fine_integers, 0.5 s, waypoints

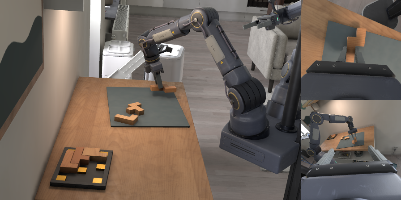R 366 -289 1132, 35 90 -27, 86 -42 -28, 110. L 549 143 876, -15 -28 -95, -88 48 0, 26. Base. Camera -721 1600 1597, 62 -69 -38, -72 -69 7
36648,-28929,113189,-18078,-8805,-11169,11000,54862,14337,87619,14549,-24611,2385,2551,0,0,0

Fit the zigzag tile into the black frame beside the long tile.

36638,-28878,113200,-18083,-8816,-11178,11000,47976,29269,88891,21489,-19597,3429,1439,0,3,1
